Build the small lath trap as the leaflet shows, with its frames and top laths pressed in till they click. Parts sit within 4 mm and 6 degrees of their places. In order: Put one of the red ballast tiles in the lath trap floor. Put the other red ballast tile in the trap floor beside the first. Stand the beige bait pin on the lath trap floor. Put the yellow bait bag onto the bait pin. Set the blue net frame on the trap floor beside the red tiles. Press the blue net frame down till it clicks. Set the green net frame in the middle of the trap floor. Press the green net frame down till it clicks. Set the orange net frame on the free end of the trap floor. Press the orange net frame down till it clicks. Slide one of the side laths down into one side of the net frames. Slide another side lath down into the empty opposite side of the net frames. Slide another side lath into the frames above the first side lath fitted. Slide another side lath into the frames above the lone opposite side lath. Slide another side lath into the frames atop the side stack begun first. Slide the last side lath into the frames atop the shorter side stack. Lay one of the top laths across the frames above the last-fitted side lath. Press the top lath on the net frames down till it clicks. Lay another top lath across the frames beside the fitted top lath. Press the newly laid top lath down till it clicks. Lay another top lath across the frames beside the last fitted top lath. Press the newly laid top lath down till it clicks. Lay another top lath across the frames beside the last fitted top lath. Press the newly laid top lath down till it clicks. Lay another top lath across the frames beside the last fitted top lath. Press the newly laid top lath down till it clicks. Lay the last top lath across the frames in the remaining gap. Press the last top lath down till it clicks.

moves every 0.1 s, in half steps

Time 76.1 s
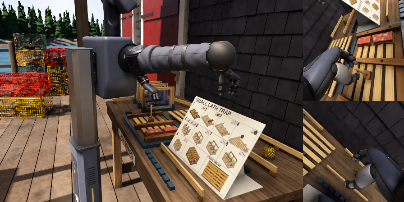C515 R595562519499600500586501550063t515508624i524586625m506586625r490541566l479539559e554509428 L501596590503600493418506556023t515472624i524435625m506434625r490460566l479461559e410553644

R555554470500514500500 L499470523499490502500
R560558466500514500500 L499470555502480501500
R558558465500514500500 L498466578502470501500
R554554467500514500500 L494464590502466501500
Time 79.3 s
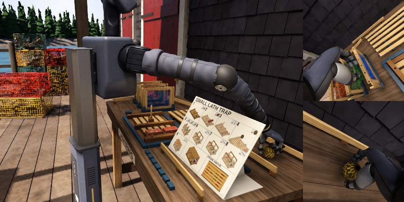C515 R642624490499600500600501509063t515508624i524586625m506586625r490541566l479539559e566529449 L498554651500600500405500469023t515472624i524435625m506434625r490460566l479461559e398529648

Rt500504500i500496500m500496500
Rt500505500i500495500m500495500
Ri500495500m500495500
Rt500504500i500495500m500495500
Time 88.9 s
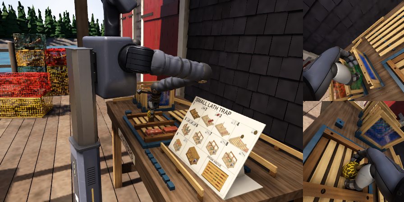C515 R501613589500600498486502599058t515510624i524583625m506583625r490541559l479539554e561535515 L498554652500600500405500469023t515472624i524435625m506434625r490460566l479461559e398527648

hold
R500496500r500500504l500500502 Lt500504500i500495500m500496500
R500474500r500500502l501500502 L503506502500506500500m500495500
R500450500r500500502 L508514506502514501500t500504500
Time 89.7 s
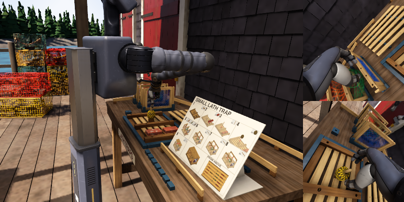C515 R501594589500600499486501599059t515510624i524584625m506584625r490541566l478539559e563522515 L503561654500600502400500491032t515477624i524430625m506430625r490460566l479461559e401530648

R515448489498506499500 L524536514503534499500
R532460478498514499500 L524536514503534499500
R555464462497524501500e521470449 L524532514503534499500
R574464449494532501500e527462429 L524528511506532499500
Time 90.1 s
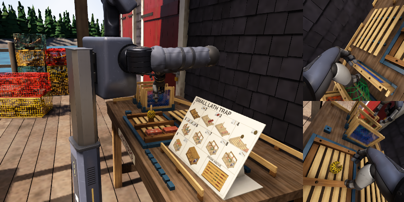C515 R510585583500600497500503600059t515510624i524584625m506584625r490541566l478539559e566515508 L508569658501600504401500517032t515477624i524430625m506430625r490460566l479461559e407536649

R580464443494534501500e524470419 L522526510506528499500
R580464443496536499500e520472417 L519528511503528499500
R580468443496536499500e515472418 L518530512503530499500
R582466444497534501500e508472414 L518526512504532498500
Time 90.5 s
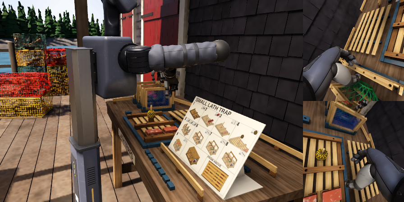C515 R528577570498600494527506596059t515510624i524584625m506584625r490541566l478539559e570508489 L513575660503600506408500538032t515477624i524430625m506430625r490460566l479461559e415540649

R581468441497532501500e503480410 L512522508504536498500
R579464440500532500500e497482408 L508512503502536497500
R578464442501532498500e493482411 L503504502502536497500
R577466441501530498500 L500502500504536498500
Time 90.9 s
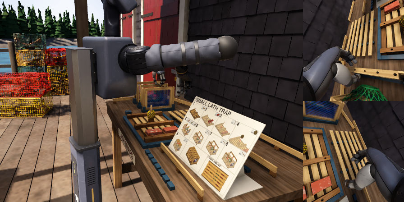C515 R546570557497600495549506587059t515510624i524584625m506584625r490541566l478539559e570504468 L514577661507600507422501562032t515477624i524430625m506430625r490460566l479461559e421543649

R575464443501528498500 L500502500504536498500
R575464443501530498500 L501502503503536499500
R578466442502530497500 L502502501501536498500
R578466442501530498500e475498430 L500504500502536497500
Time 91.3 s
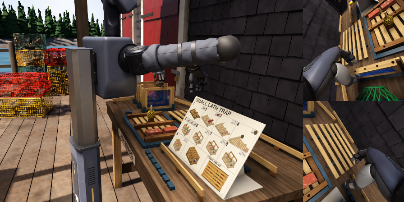C515 R563562544497600498568503574059t515510624i524584625m506584625r490540566l478539559e566504450 L515578661511599506442501581032t515477624i524430625m506430625r490460566l479461559e428544649

R577466441501530498500e473494440 L500504500502536497500
R573466443499528497500 L499502502501534498500
R562470452499524497500 L499502502501528498500
R549478463501520498500 L502502501501522498500
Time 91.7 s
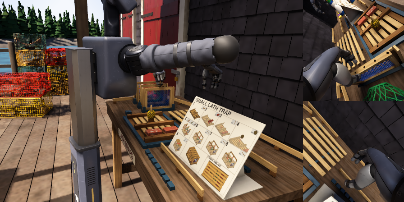C515 R577555533498600499581502559059t515510624i524584625m506584625r490541566l478539559e560504438 L515579661514599504463501593032t515477624i524430625m506430625r490460566l479461559e434544649

R528488480 L502502501501512498500
hold
L497500501
hold
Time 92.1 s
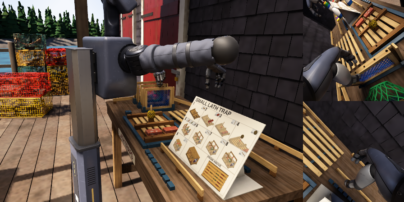C515 R580554531498600499583502556059t515510624i524584625m506584625r490541566l478539559e559504436 L515579662515599504466501594032t515477624i524430625m506430625r490460566l479461559e435543649

hold
hold
L500520500
L500538500
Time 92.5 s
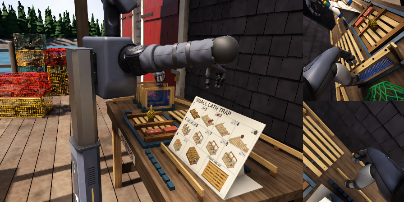C515 R580554531498600499583502556059t515510624i524584625m506584625r490541566l478539559e559504436 L515582662514599504466501594032t515477624i524430625m506430625r490460566l479461559e435544649

L500538500
L498530499
L498518499
hold
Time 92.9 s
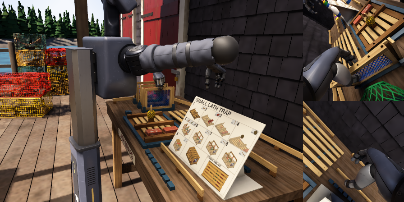C515 R580554531498600499583502556059t515510624i524584625m506584625r490541566l478539559e559504436 L515587662515599504466501594032t515477624i524430625m506430625r490460566l479461559e435547648

hold
Lt500495500i500503500m500504500
Li500504500m500505500
Lt500495500i500504500m500505500
Lt500496500i500504500m500505500
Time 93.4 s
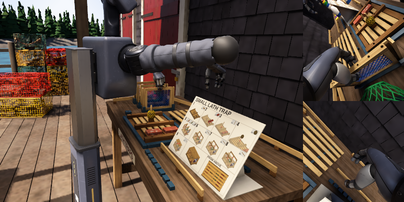C515 R580554531498600499583502556059t515510624i524584625m506584625r490541566l478539559e559504436 L515587662515599504466501594023t515472624i524434625m506434625r490460566l479461559e434547648

Lt500496500i500504500m500505500
Lt500496500i500504500m500505500
Lt500496500i500504500m500506500
Lt500501500i500504500m500500499
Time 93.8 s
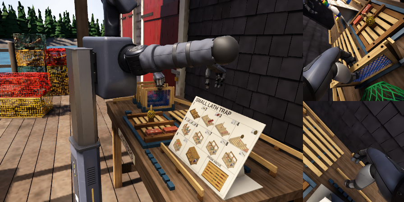C515 R580554531498600499583502556059t515510624i524584625m506584625r490541566l478539559e559504436 L515587661515599504466501594016t515469625i524438625m506439626r490460566l479461559e434547648

Li500505500
Lt500493498i499501499m500504498
Lt501484496i499503499m500508498r500500497l500500498
Lt502477493i498507497m499511497
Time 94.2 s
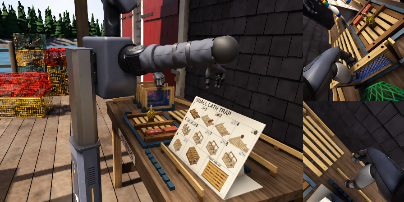C515 R580554531498600499583502556059t515510624i524584625m506584625r490541566l478539559e559504436 L515587662515599504466501594014t515469624i524439625m506440625r490460565l478461559e434547648

Li498509497m499511496r500500497l501499497
Lm499512495r500500497
Lr500500497l501499498
Lr500500497l500500498
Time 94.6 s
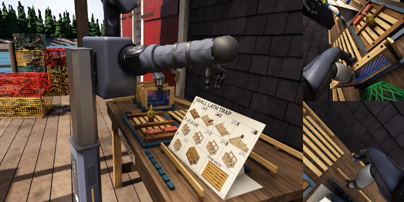C515 R580554531498600499583502556059t515510624i524584625m506584625r490541566l478539559e559504436 L515587662515599504466501594013t515468624i523440625m506440626r490460561l479460555e434547648

Lr500500497l500500498
L500496500
L500474500i499509497r500499497l500499498
L501448498
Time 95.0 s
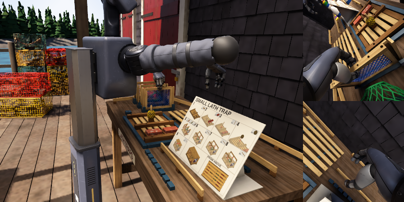C515 R580554531498600499583502556059t515510624i524584625m506584625r490540566l478539559e559504436 L515585662514599504466501594013t515468625i523440625m506440626r490460558l479459553e435546648

L500436490500500500500
L498436474r499499499l500499499
L498446443e481486506
L497456416
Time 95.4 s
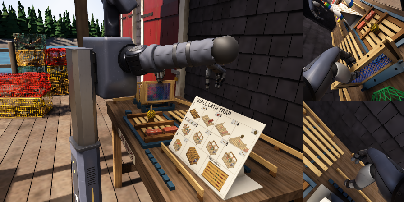C515 R580554531498600499583502556059t515510624i524584625m506584625r490541566l478539559e559504436 L514572655515599504466501594013t516468625i523440625m506440626r490459557l478458552e433542649

L495462405t501480493r500498499l500500499
L496462403
L497462401
L497462401
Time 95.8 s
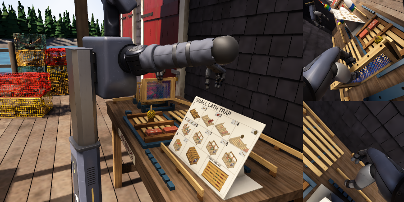C515 R580554531498600499583502556059t515510624i524584625m506584625r490541566l478539559e559504436 L514564634514599505466501594013t515468625i523440625m506440626r490457556l478458551e429542650

L496462403
L496462403
L497462401e523492501
L499464402
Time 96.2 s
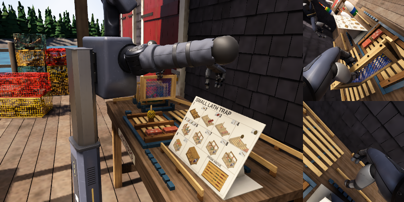C515 R580554531498600499583502556059t515510624i524584625m506584625r490541566l478539559e559504436 L513555612514599504466501594013t515468625i523440625m506440626r490457556l478458551e432542650

L500470401
L501476399
L504486399
L507500398
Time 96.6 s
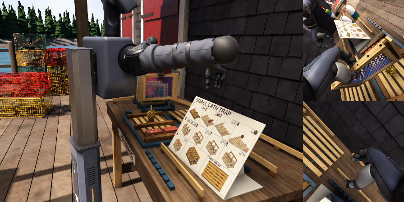C515 R580554531498600499583502556059t515510624i524584625m506584625r490541566l478539559e559504436 L513550590514599504466501594013t516468625i523440625m506440626r490457556l478458551e443541648

L510516400
L515532404
L517540405
L517540405t500480493i499508497m500512494
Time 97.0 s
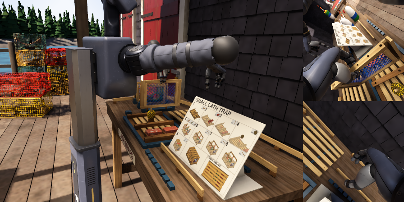C515 R580554531498600499583502556059t515510624i524584625m506584625r490541566l478539559e559504436 L516556568514599504466501594013t515468625i523440625m506440626r490457556l478458551e458545642

L517538405
L515538406
L516538409
L516538412
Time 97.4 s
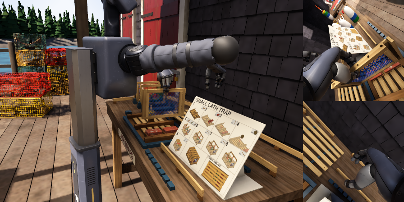C515 R580554531498600499583502556059t515510624i524584625m506584625r490540566l478539559e559504436 L520565547514599504466501594013t515468625i524440625m507441625r490457556l478458551e472551631

L514536422
L511532435
L508526450
L506522463
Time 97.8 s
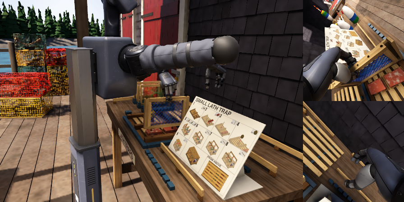C515 R580554531498600499583502556059t515510624i524584625m506584625r490540566l478539559e559504436 L522573532514599504466501594013t515468625i524440625m507441625r490457556l478458551e480555621

L504518476
L501514488
L501506496
hold
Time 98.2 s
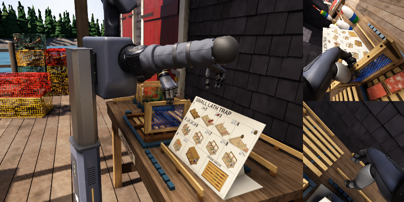C515 R580554531498600499583502556059t515510624i524584625m506584625r490541566l478539559e559504436 L523576529514599504466501594013t515468625i524440625m507441625r490457556l478458551e481557618

hold
hold
L499500502
L501504503
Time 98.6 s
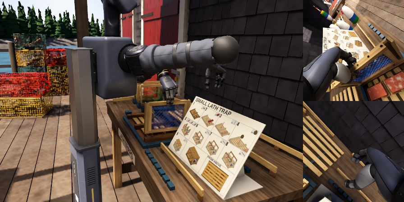C515 R580554531498600499583502556059t515510624i524584625m506584625r490541566l478539559e559504436 L523576529514599504466501594013t515468625i524440625m507441625r490457556l478458551e481557618

L501506503500502500500
L502506501
L502508501500502500500i499507498m498513493
L500508500
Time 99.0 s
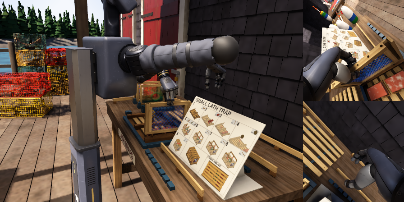C515 R580554531498600499583502556059t515510624i524584625m506584625r490541566l478539559e559504436 L523578529514599504467501595013t515468625i524440625m507441625r490457556l478458551e480558619

L499508502
L499510502
L499512502
L500498500
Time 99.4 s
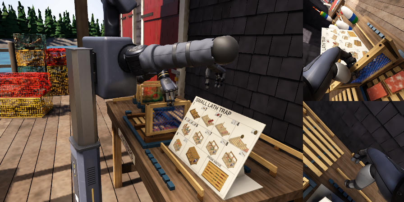C515 R579554531499600499583502556059t515510624i524584625m506584625r490541566l478539559e559504436 L523579529515599503468502595013t515468625i524440625m505441625r490457556l478458551e480558619

hold
L502500501
hold
hold
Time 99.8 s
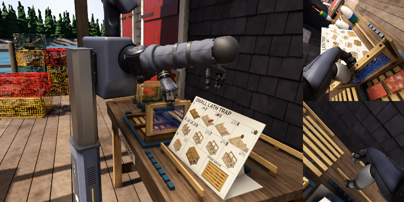C515 R580554531498600499583502556059t515510624i524584625m506584625r490541566l478539559e559504436 L523578529514599504468501595013t515468625i524440625m505441625r490457556l478458551e480558619

hold
L500496500
L500492500
L500492500501502498500
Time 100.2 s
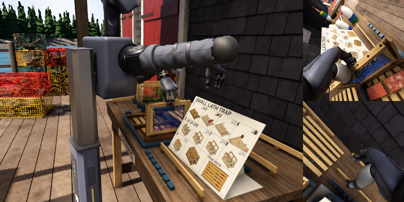C515 R580554531498600499583502556059t515510624i524584625m506584625r490540566l478539559e559504436 L523578529514599504467501595013t515468625i524439625m505441625r490457556l478458551e480558619

hold
L498498499500500500500
hold
hold
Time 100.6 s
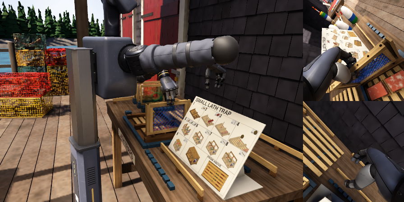C515 R580554531498600499583502556059t515510624i524584625m506584625r490541566l478539559e559504436 L523577529515599504468501595013t515468625i524439625m505441625r490457556l478458551e480557619

hold
hold
L497500501
hold
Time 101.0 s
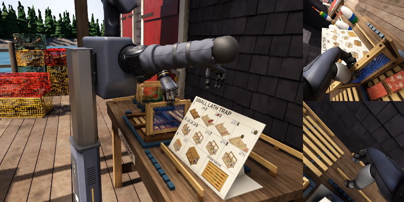C515 R580554531498600499583502556059t515510624i524584625m506584625r490541566l478539559e559504436 L523577529515599504468501595013t515468625i524439625m505441625r490457556l478458551e480557619

L497500501500502500500
L496500499500504500500
L494500501500504500500
L494498501500504500500
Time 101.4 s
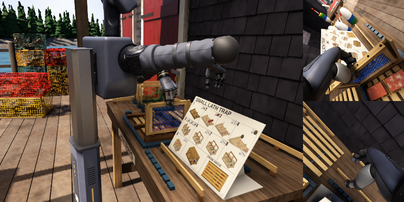C515 R580554531498600499583502556059t515510624i524584625m506584625r490541566l478539559e559504436 L523578529515599504470501595013t515468625i524439625m505441625r490457556l478458551e480558619

L496498499
L496500499500502500500
L497502501
L499506502t499480493i499508497m500512494
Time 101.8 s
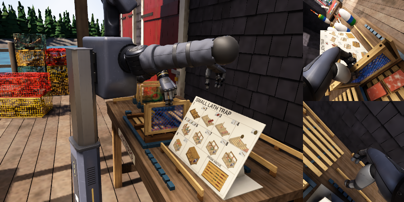C515 R580554531498600499583502556059t515510624i524584625m506584625r490541566l478539559e559504436 L522578529515599503472501596013t515468625i524439625m505441625r490457556l478458551e480558619

L500508500
L500510500
L498510499
L498510499
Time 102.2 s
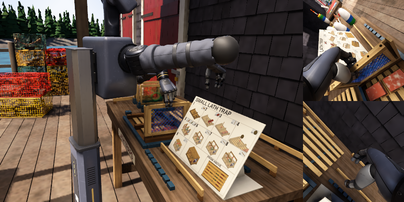C515 R580554531498600499583502556059t515510624i524584625m506584625r490541566l478539559e559504436 L522580529515599503472501596013t515468625i524440625m505441625r490457556l478458551e479559619

L500508500
L500508500
L500508500
hold
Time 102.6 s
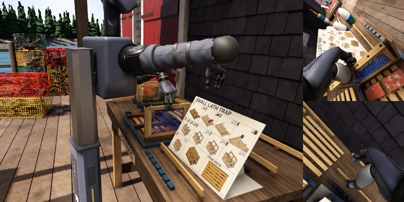C515 R580554531498600499583502556059t515510624i524584625m506584625r490540566l478539559e559504436 L522582529515599503472501596013t515468625i524440625m505441625r490457556l478458551e478560619

hold
L497500501500504500500t499481494m500511495
L499502502500508500500t499486496i499505499m500508497
Lt500495499i500502500m500503499
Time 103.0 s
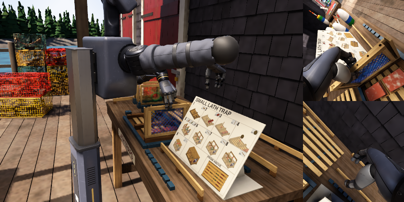C515 R580554531498600499583502556059t515510624i524584625m506584625r490541566l478539559e559504436 L522582529515599503474501597013t515468625i524439625m505441625r490457556l478458551e478560619

L500502500t500501500i500499500m500499500
Lt500502500i500498500m500498500
Lt499503500i500497500m500497500
Lt500504500i500496500m500496500
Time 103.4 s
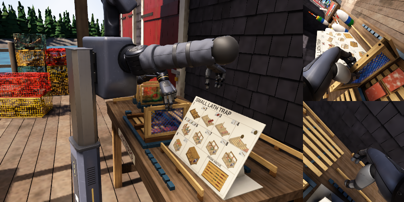C515 R580554531498600499583502556059t515510624i524584625m506584625r490540566l478539559e559504436 L522582529515599503475501597018t515471625i524437626m505439625r490457556l478458551e478560619

Lm500495500r500502504l501502503
Lt500501499m501496500l500501503
Lr500502507l501502506
Li500499500r500500504l500501504
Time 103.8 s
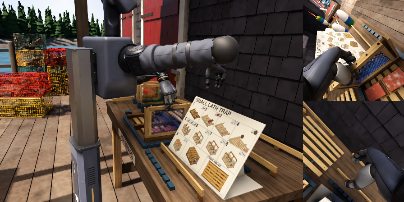C515 R580554531498600499583502556059t515510624i524584625m506584625r490540566l478539559e559504436 L522582529515599503475501597025t515473624i524434625m506434625r490459560l478460554e478560619

L500498500r500500504
L500484500l500500502
L498468499t500497500i500505500m500503500r500501503l501501503
L497466498501500503500t500496500m500504500
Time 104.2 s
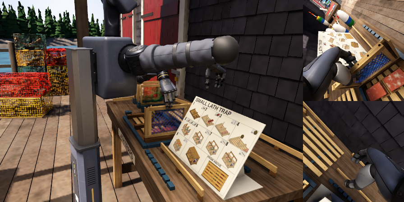C515 R580554531498600499583502556059t515510624i524584625m506584625r490541566l478539559e559504436 L522579529515599503475501597024t515473624i524434626m506434625r490459565l478461558e479558619

L495472497498498506500i500506500m500504501
L489486495498498513500t500497500i500506499m500504500
L484498492498496518500t500497500i500506500m500505500
L487502491496496517500i499505500m500505500
